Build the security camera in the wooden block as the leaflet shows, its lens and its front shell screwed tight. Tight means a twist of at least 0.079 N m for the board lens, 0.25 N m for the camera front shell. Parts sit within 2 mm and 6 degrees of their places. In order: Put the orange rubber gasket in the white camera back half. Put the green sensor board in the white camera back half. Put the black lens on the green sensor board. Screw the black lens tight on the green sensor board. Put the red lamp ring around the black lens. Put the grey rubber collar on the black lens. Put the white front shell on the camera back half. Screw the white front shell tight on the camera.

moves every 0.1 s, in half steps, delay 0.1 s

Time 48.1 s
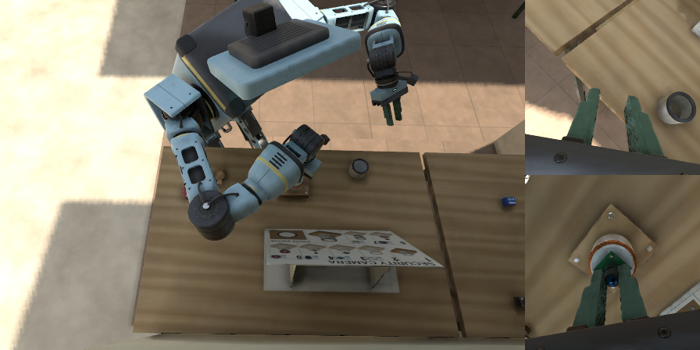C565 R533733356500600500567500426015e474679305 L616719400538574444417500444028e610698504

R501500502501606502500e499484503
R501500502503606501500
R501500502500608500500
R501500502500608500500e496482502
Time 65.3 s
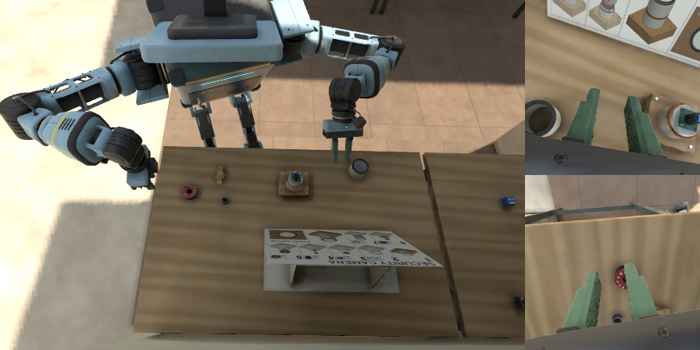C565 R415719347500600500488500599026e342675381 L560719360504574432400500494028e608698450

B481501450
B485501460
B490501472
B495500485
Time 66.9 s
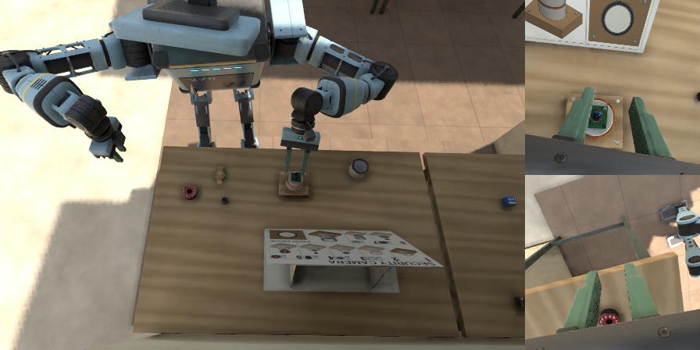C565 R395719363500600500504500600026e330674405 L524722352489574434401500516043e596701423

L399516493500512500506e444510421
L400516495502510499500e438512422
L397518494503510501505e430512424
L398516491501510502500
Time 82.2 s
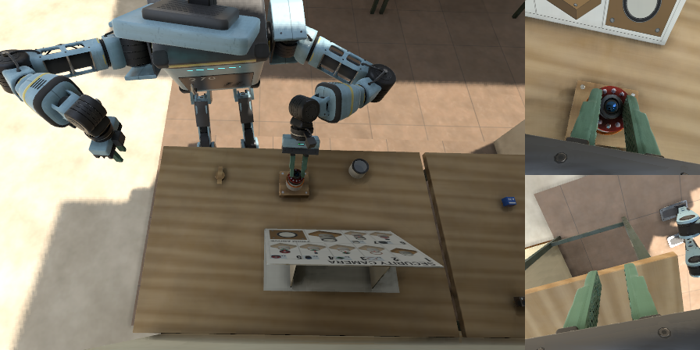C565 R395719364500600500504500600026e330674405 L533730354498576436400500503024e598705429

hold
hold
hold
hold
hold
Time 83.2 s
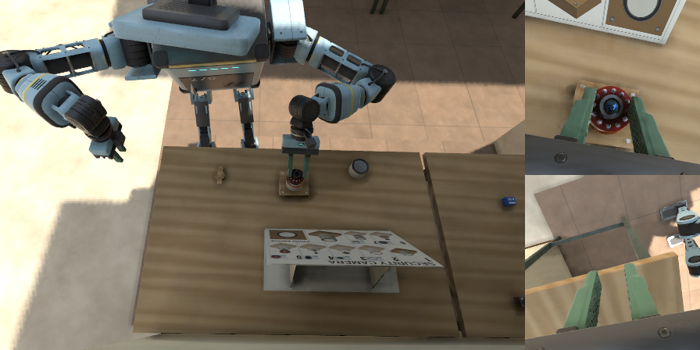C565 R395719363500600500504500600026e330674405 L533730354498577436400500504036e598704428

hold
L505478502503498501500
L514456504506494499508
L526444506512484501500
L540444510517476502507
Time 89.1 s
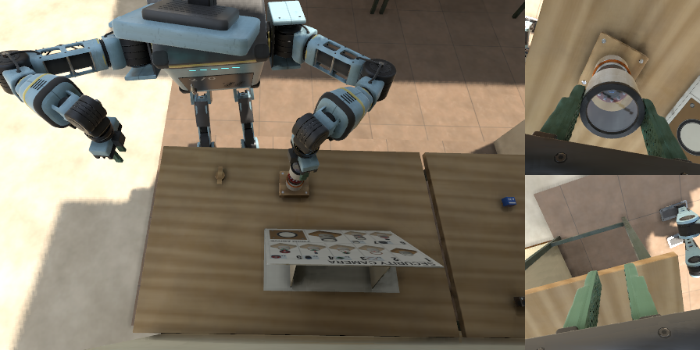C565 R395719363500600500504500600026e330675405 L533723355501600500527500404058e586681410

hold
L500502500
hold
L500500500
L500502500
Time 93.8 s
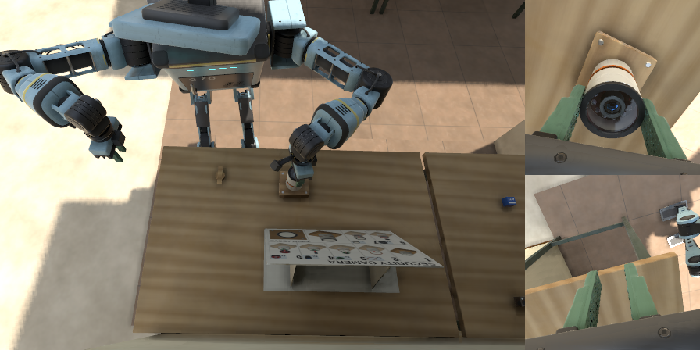C565 R395719364500600500504500600026e330675405 L533733356500600500500500600058e587689409

L502500499500608500500e500498500
L502500499500608500500
L502500499500608500500
L502500499500608500500
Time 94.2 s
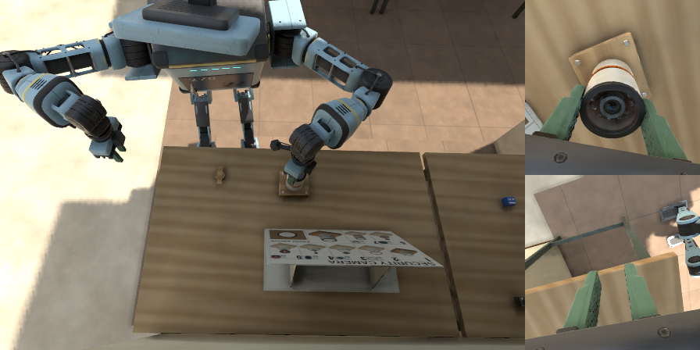C565 R395719364500600500504500600026e330675405 L533733356500600500572500569058e587690409

L501500497502608499500e500498500
L501500497502608499500
L501500497500608500500
L501500497500608500500
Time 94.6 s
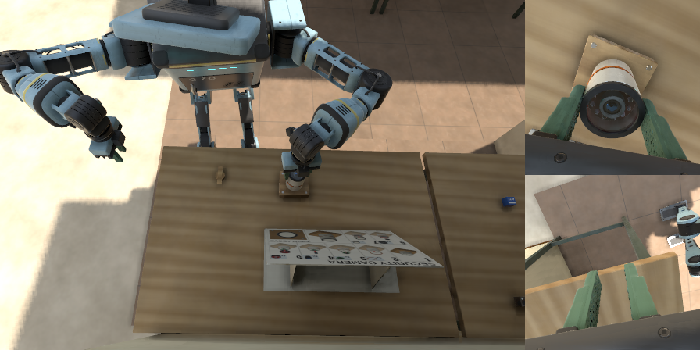C565 R395719364500600500504500600026e330675405 L533733356500600500600500495058e587690409

L501500497499600498500
L501500497499562498500
L499500498499522498500
hold
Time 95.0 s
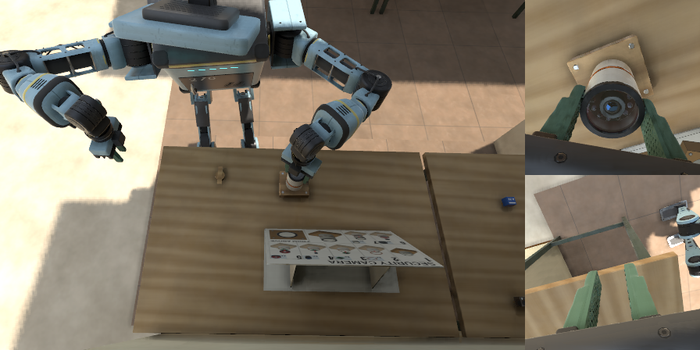C565 R395719364500600500504500600026e330675405 L533733356500600500581500441058e587691409

hold
L499502498499494498515
L499502498499482498508e500492500
L499500498500446500500
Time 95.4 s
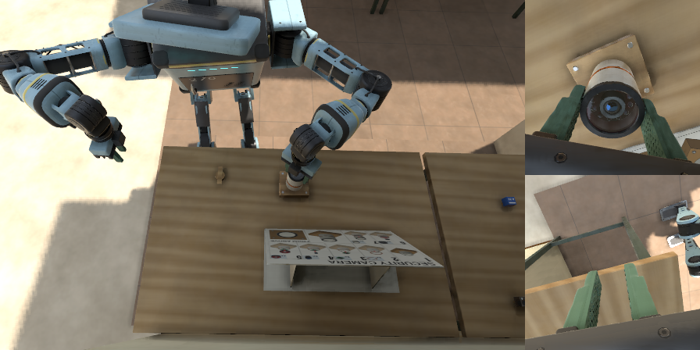C565 R395719364500600500504500600026e330675405 L533734355500600500583500444070e587691409

L500498500500410500500
L501500502500394500500
L500500500500392500500
L502500499500390500500e501492502
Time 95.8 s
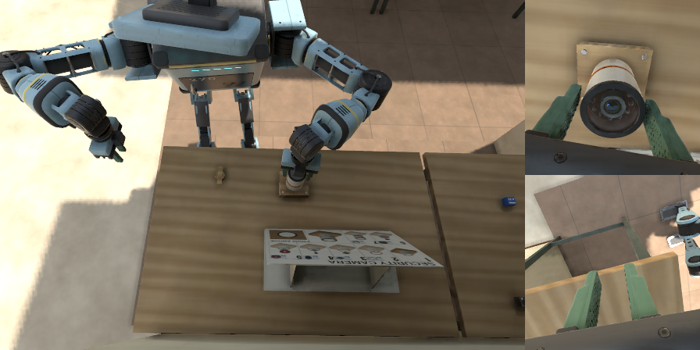C565 R395719364500600500504500600026e330675405 L533734356500600500600500506066e587690409

L500500500500390500500
L500500500500390500500
L500500500500392500500
L500500500497392499500
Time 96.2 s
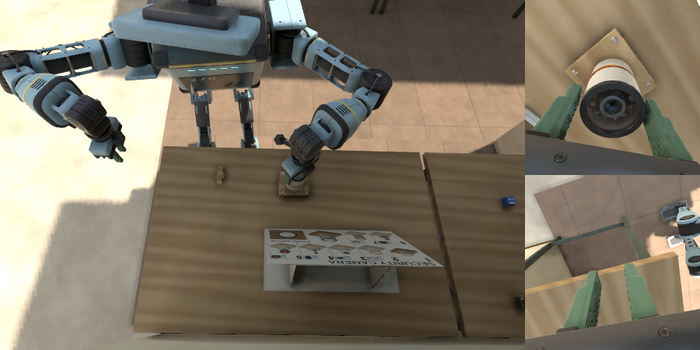C565 R395719364500600500504500600026e330675405 L533734355500600500564500577066e587690409

L500500500497390499500e501492502
L500500500500390500500
L500500500500392500500
L500500500498392501500
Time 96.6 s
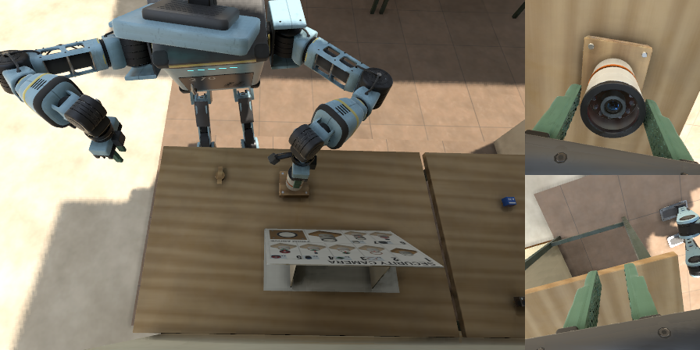C565 R395719364500600500504500600026e330674405 L533733355501600500487500599066e587689409

L500500500498390501500e501494502
L500500500500390500500
L500500500500390500500
L500500500500392500500
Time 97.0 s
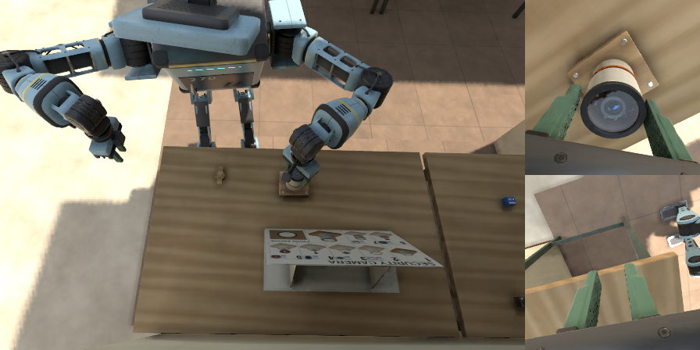C565 R395719364500600500504500600026e330674405 L533733355500600500419500558066e587688409

L500500500498392501500e501492502
L500500500498390501500
L500500500500390500500
L500500500500392500500
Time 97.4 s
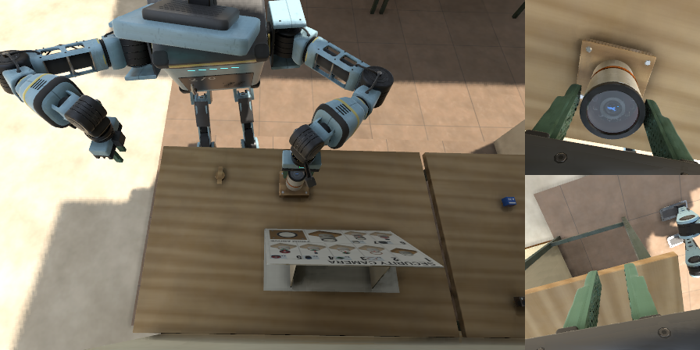C565 R395719364500600500504500600026e330675405 L533733355500600500402500480066e587687410

L500500500500400500487
L500500500500442500500
L500500500500494500500
L500500500500550500500e501492502
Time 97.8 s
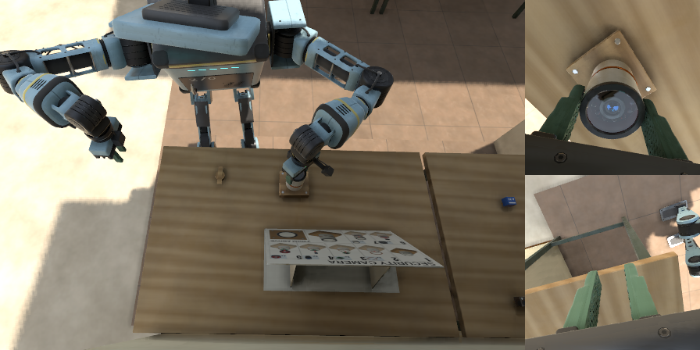C565 R395719363500600500504500600026e330675405 L533734355500600500427500431059e587687410

L500500500500590500500
L500500500500606500493
L500500500500610500504
L500500500500610500500
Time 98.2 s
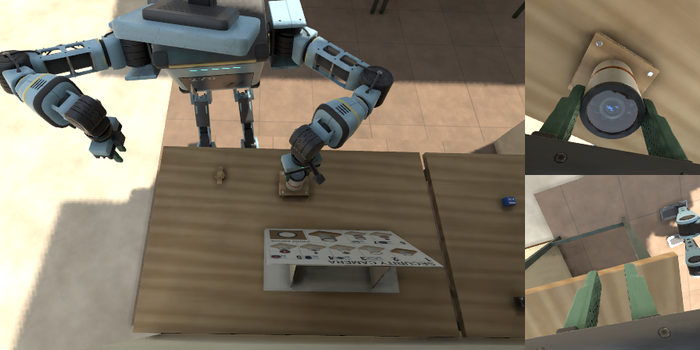C565 R395719363500600500504500600026e330675405 L533734355500600500401500490059e587688410

L500500500500608500500
L500500500502608499500e500498500
L500500500502610499500
L500500500500610500500
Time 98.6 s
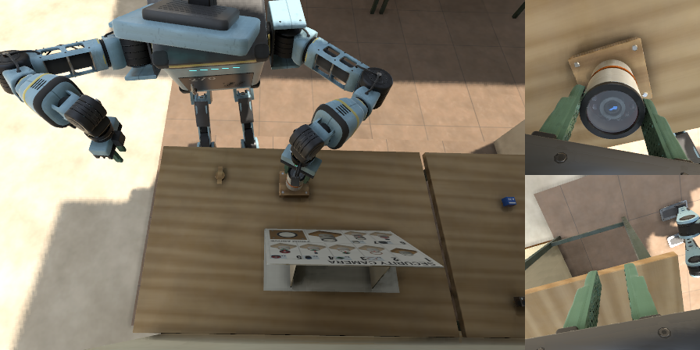C565 R395719364500600500504500600026e330675405 L533734355500600500425500566059e587688409

L502500499500610500500
L502500499500610500500
L502500499500608500500e500498500
L502500499500608500500
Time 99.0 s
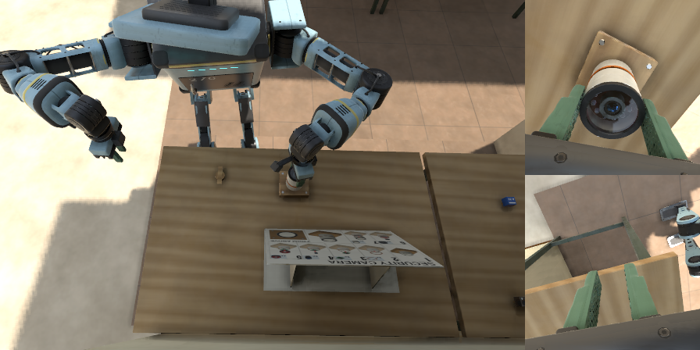C565 R395719364500600500504500600026e330675405 L533734355500600500497500600059e587689409

L502500499500610500500
L502500499502610499500
L502500499502610499500
L502500499502608499500e500498500
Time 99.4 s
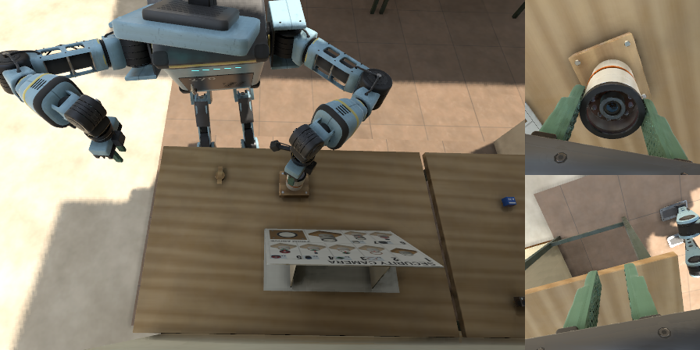C565 R395719364500600500504500600026e330675405 L533734356500600500571500570059e587690409

L502500499502608499500
L501500497501610497500
L501500497501610497500
L501500497501610497500e500496500
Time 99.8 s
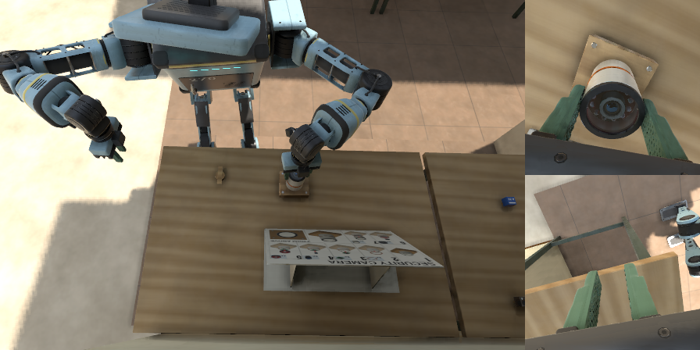C565 R395719364500600500504500600026e330675405 L533734356500600500600500496059e587691409

L501500497499602498500
L501500497499564498500
hold
hold
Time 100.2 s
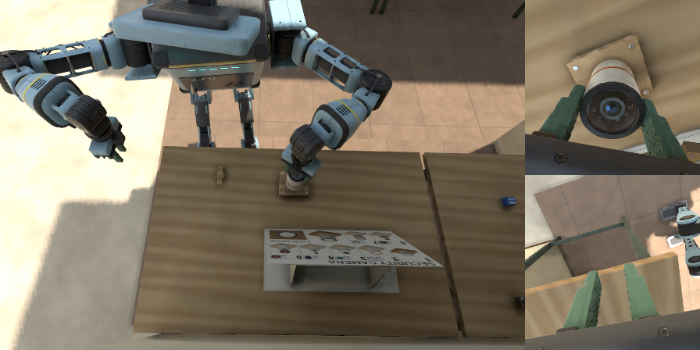C565 R395719364500600500504500600026e330675405 L533734356500600500581500441059e587690409

hold
L499500498499494498514
L499500498499482498508
L499500498499446498500
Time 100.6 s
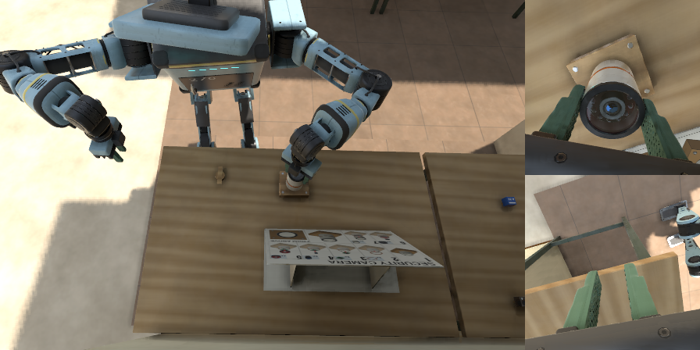C565 R395719364500600500504500600026e330675405 L533734356500600500582500443066e587690409

L500500500500410500500
L500500500500394500500
L502500499500390500500e501492502
L500500500500390500500
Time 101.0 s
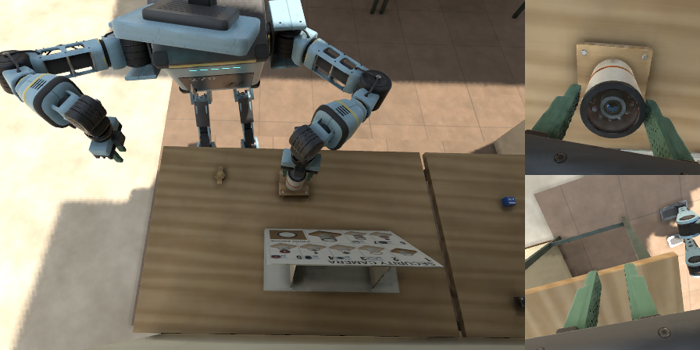C565 R395719364500600500504500600026e330674405 L533734355500600500600500505067e587690409

L500498500500390500500
L500502500500390500500
L500500500497392499500
L500500500497392499500e501490502
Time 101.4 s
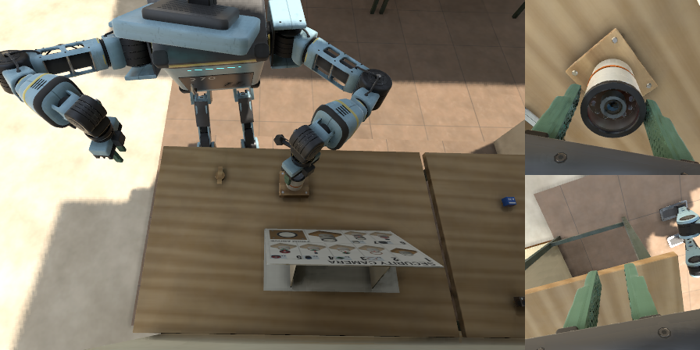C565 R395719363500600500504500600026e330674405 L533734355500600500564500577067e587690409

L500500500500390500500
L500500500501390502500
L500500500498392501500
L500500500498392501500
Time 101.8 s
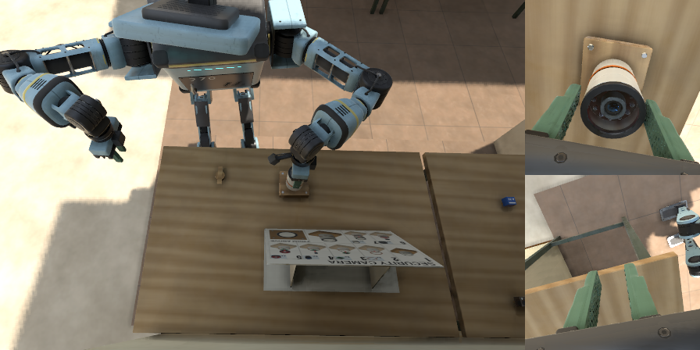C565 R395719363500600500504500600026e330674405 L533734355500600500487500599067e587689409

L500500500500390500500e500494500
L500500500500390500500
L500498500500390500500
L500500500500392500500
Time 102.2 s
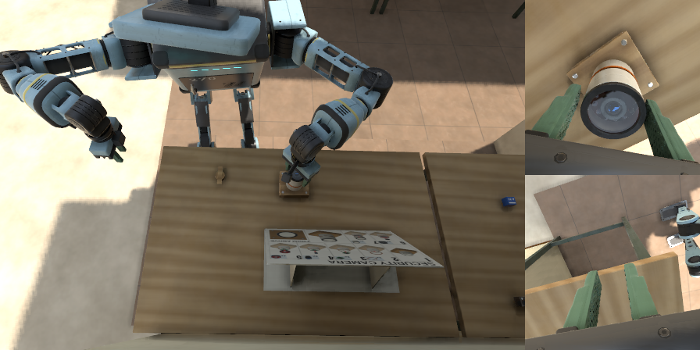C565 R395719363500600500504500600026e330675405 L533734355500600500419500558067e587688409

L501502502500392500500e501494502
L500500500499390498500
L500498500499390498500
L500500500498392501500
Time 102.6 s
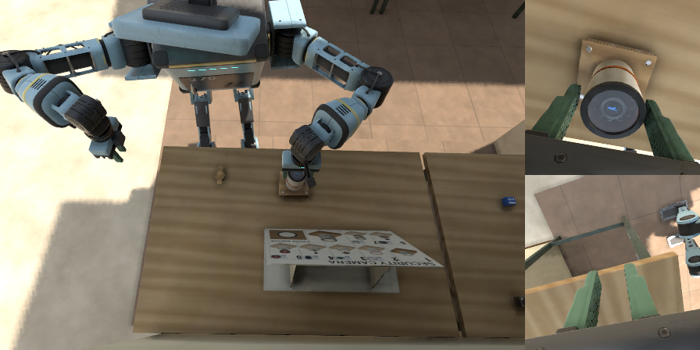C565 R395719363500600500504500600026e330675405 L533734355501600500402501480067e587687409

L500500500498400501486
L500500500500442500500
L500500500500494500500e501492502
L500500500500550500500
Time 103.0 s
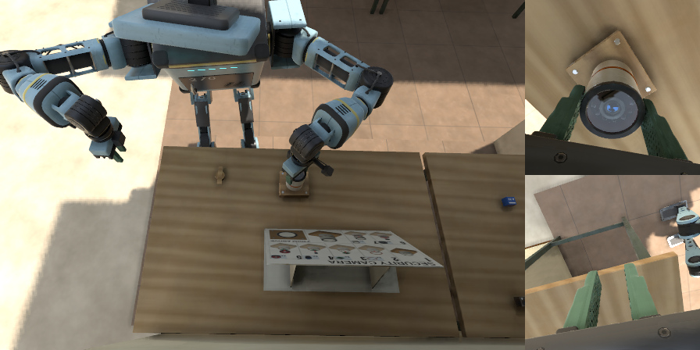C565 R395719364500600500504500600026e330675405 L533734355500600500427500431058e587687410

L500500500502590499500
L500500500502606499493
L500500500500608500504
L500500500500610500500e500500500
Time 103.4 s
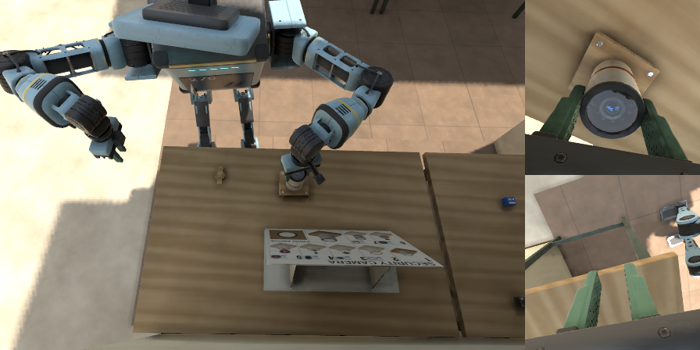C565 R395719363500600500504500600026e330675405 L533734355500600500401500490058e587688410

L500500500500610500500
L500500500502610499500
L500500500502610499500
L500500500500608500500e500500500
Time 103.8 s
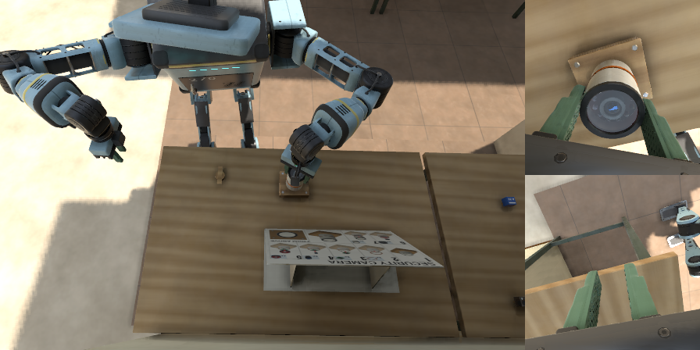C565 R395719364500600500504500600026e330675405 L533734355500600500425500566058e587689409

L500500500500608500500
L502500499500610500500
L502500499500610500500
L502500499502610499500e500498500
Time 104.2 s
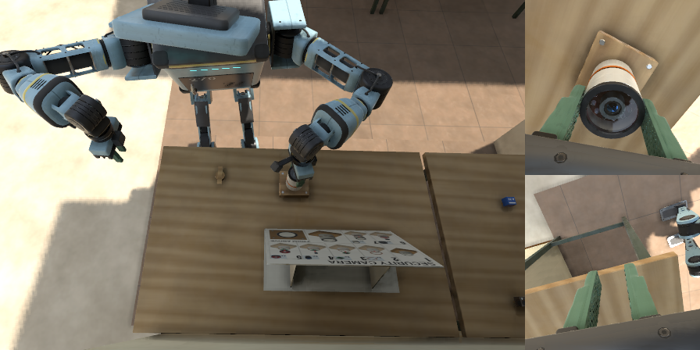C565 R395719364500600500504500600026e330675405 L533734355500600500497500600058e587690409

L502500499502610499500
L502500499502608499500
L502500499502608499500
L502500499502610499500
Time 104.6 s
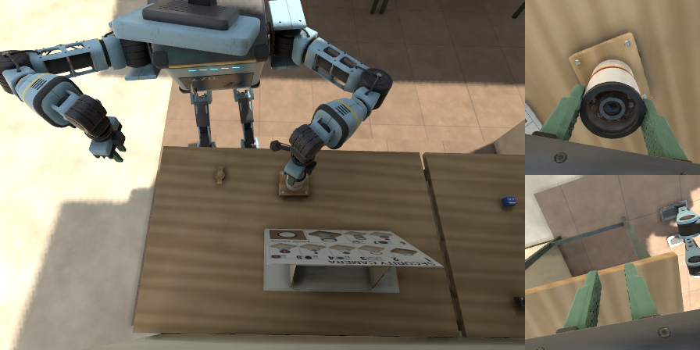C565 R395719364500600500504500600026e330675405 L533734356500600500571500571058e587690410

L502500499502610499500e500498500
L501500497501608497500
L501500497501608497500
L501500497499610498500
